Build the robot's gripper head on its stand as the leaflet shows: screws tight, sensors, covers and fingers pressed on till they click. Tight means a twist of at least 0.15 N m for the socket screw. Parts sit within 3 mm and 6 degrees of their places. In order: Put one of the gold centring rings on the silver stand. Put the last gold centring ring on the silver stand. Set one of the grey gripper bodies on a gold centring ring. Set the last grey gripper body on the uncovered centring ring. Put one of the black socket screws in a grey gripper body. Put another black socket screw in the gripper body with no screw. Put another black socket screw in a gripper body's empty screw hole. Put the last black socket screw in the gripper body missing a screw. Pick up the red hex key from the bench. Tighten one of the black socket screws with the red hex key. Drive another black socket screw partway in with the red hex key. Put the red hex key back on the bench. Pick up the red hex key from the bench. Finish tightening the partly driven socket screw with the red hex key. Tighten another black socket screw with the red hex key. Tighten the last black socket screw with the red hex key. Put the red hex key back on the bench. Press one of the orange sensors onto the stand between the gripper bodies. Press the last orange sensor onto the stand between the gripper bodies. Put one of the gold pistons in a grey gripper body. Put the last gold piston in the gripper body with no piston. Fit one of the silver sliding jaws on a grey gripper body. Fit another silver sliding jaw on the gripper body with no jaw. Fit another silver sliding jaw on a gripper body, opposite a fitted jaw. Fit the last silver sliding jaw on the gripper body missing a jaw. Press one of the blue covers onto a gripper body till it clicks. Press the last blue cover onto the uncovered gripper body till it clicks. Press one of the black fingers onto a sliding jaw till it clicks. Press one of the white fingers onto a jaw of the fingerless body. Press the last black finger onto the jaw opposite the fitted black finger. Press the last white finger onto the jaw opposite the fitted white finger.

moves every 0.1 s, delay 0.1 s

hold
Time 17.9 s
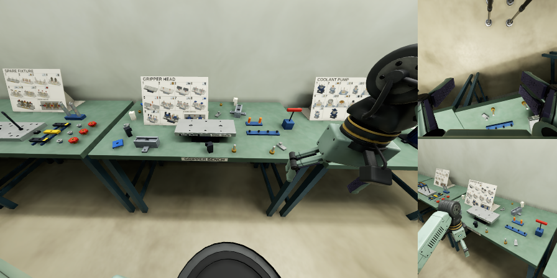C541 R564572291500600500405500532120e579541207 E519541

Re503505503
Re508512506
hold
Re504505503
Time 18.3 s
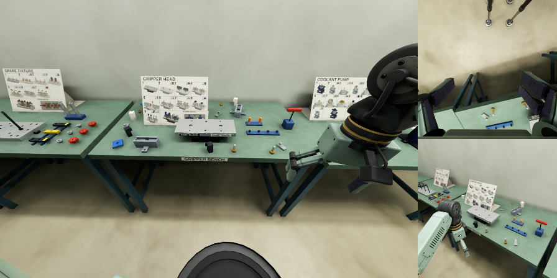C541 R564572291500600500405500532120e581544209 E519541

hold
hold
hold
B500500503
B500500515
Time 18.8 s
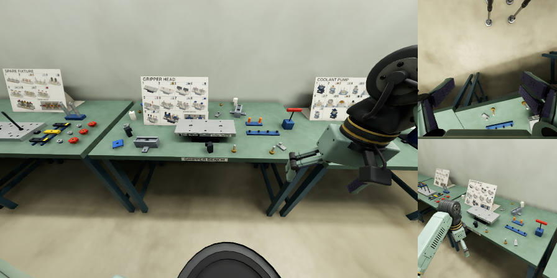C541 R564573291500600500405500532120e582545209 E519541

B500500532
B500500548
B500500559
B500500562
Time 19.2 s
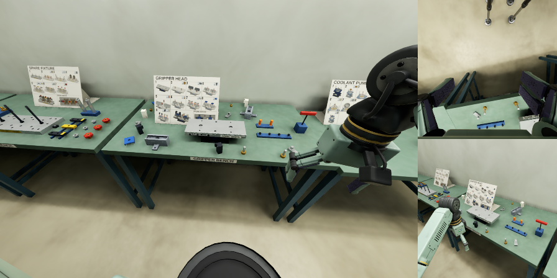C541 R564573291500600500405500532120e581545212 E519541

B500500561
B500500552
B500500539
B500500522
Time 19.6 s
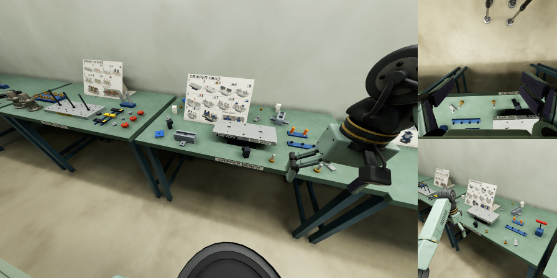C541 R564573291500600500405500532120e582545210 E519541

B500501506
B502504499
B505507499
B508512500
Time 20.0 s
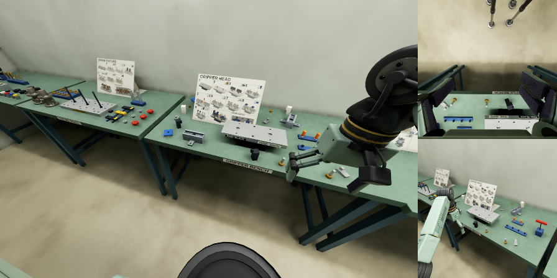C541 R564573291500600500405500532120e582545210 E519541

B510516500
B512519500
B514523501
B516526501
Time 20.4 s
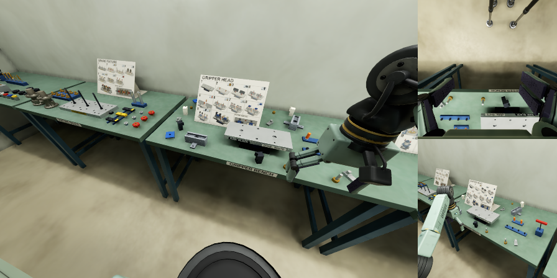C541 R564573291500600500405500532120e582545209 E519541

B518530500
B519532500
B521535500
B523538500
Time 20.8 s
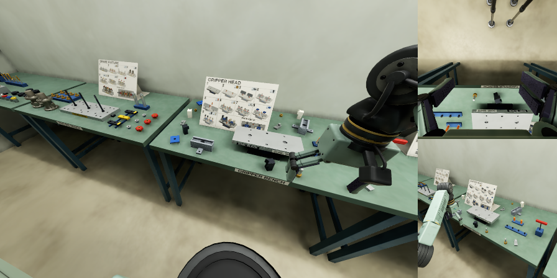C541 R564573291500600500405500532120e582545209 E519541

B525540500
B526542500
B526543500
B527544500
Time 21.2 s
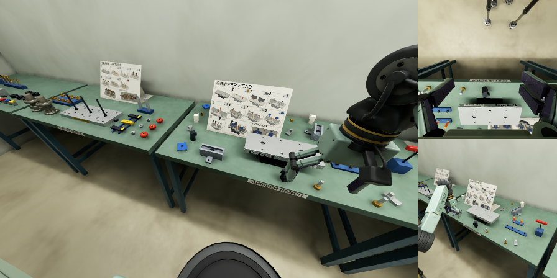C541 R564573291500600500405500532120e580545211 E519541

B527544500
B527544500
B527545500
B527544500
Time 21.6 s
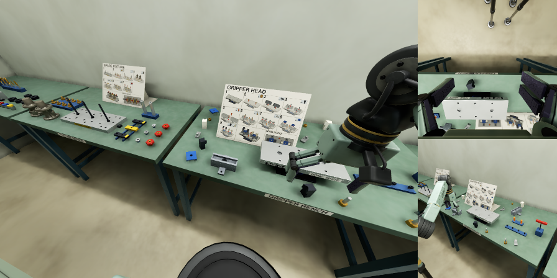C541 R564573291500600500405500532120e582545209 E519541

B527544500
B526542500
B524540501
B523538501
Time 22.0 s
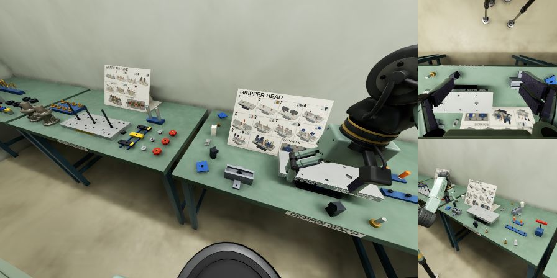C541 R564573291500600500405500532120e580545211 E519541

B522536500
B521534500
B520532500
B517528500
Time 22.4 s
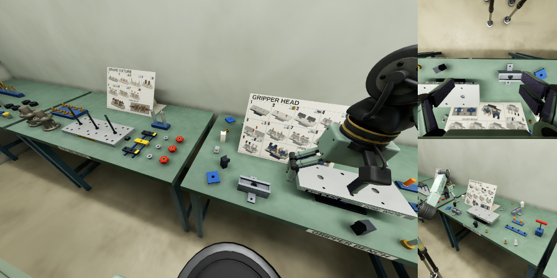C541 R564573291500600500405500532120e582545209 E519541

B515525500
B513522500
B511518500
B508514500
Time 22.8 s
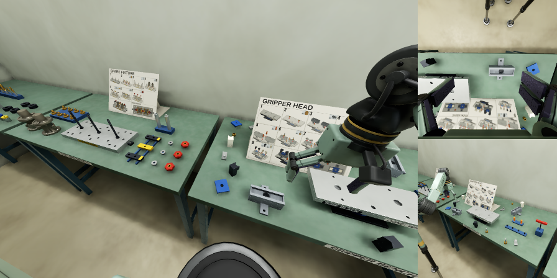C541 R564573291500600500405500532120e582545209 E519541

B506509500
B504505500
hold
hold
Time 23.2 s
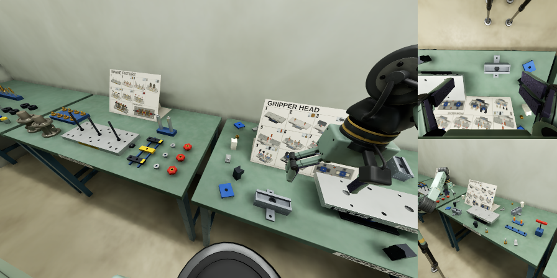C541 R564573291500600500405500532120e582545209 E519541

hold
hold
hold
E496500
E478500
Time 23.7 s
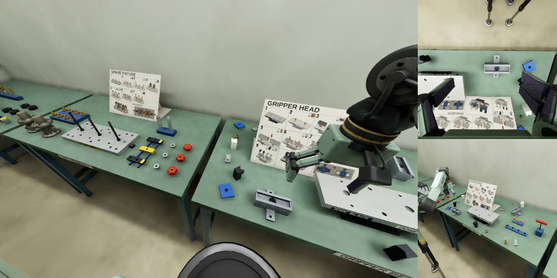C541 R564573291500600500405500532120e582545209 E518541

E452500
E434500
E436500
hold
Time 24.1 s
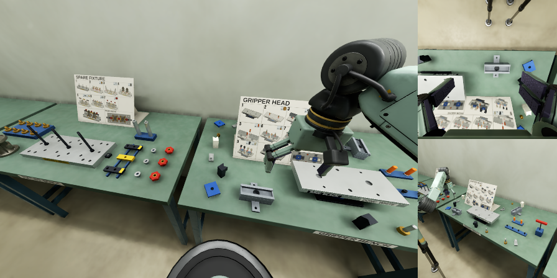C541 R550573303500600500401500513120e583545226 E508541

hold
hold
hold
hold
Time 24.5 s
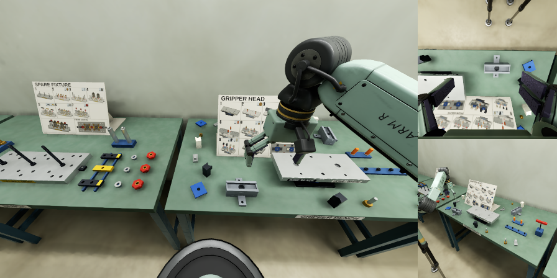C541 R541573308500600500400500503120e583545235 E501541

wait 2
R497499505500501500460
R493498512500502500460
R487497523500503500460
R482497533500505500460
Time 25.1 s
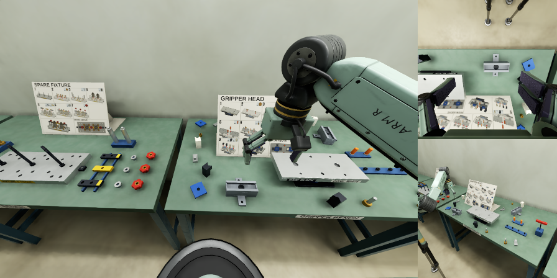C541 R540572310500600500400500504114e582544237 E501541

R477496540500506500460e492488546
R474495544500507500460e490493553
R473495548501507500460
R473495548501507500460
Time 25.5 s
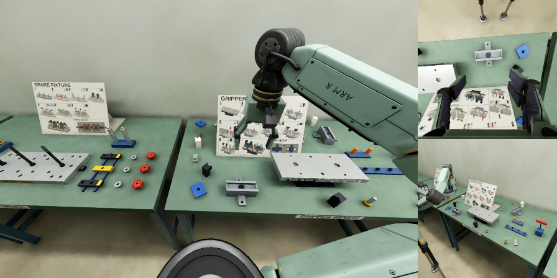C541 R529570329500600499401500514075e577538262 E501541

R474495546501508500463
R473495547501508500500
R473495548501507500500
R473495547501507500500e472502547
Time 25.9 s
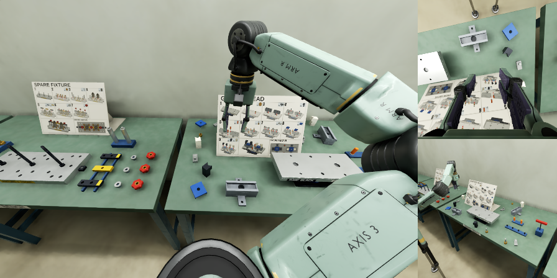C541 R519568347500600499403500524043e569534277 E501541

R474495547502507499500e470505546
R474496547501507500500
R473495548501507500500
R474495547502507500500
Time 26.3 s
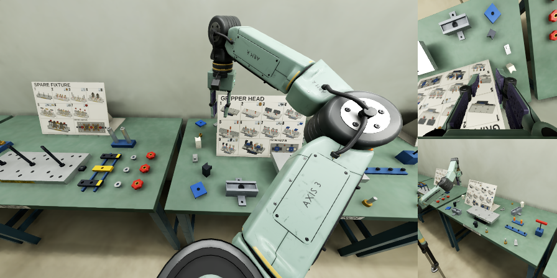C541 R506566370500600498406500535034e550534301 E501541

R474496546502507500500
R474499547501508499500
R474505547501508499500
R476511544501507500500
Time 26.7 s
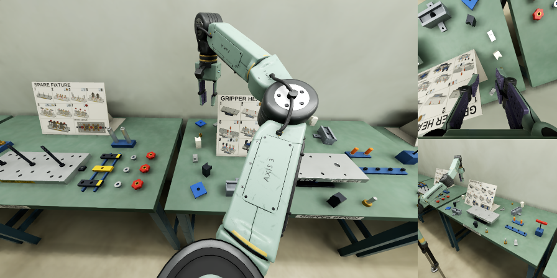C541 R495564390500600499411501545034e528536316 E501541

R480522537502505500500
R485533528502504499500
R491542519
R495549511501502500500e511518505
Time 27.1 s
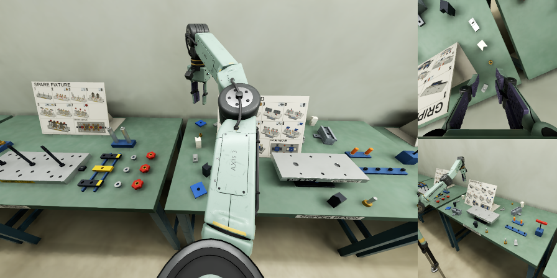C541 R488573403500600499414500551034e515541323 E501541

R499553506e521518502
R500554503
R500555501
R500553500
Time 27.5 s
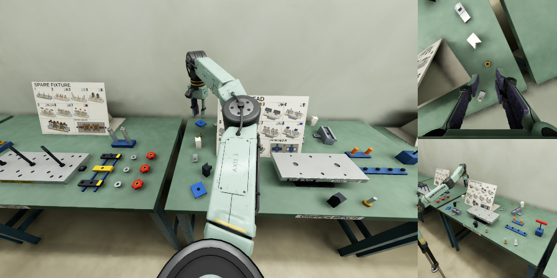C541 R486595406500600500415500553034e521550325 E501541

R500549500
R500540500
R500528499
R500516500
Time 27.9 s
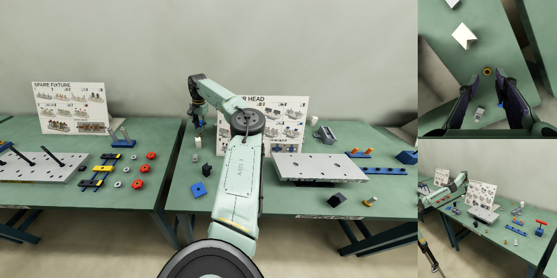C541 R486616406500600500415500553034e526559325 E501541

R501506500
R500502500
hold
hold
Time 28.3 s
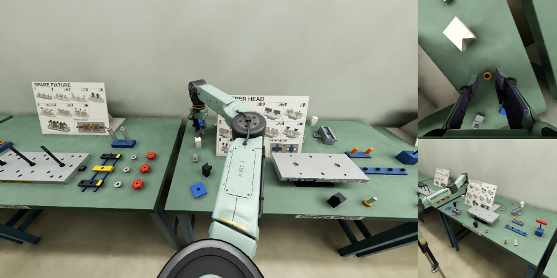C541 R486620406500600500415500553034e527561326 E501541

R501504500
R502508501
R501512501
R500511500
R500507499
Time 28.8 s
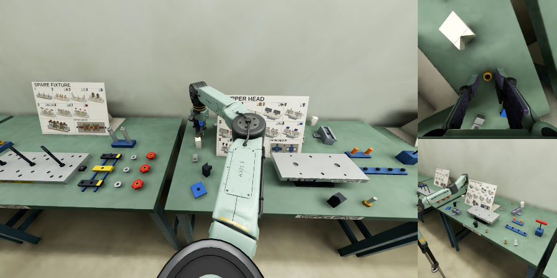C541 R486624406500600500415500553034e527563326 E501541

hold
R500500500
R500500501500500500466
hold
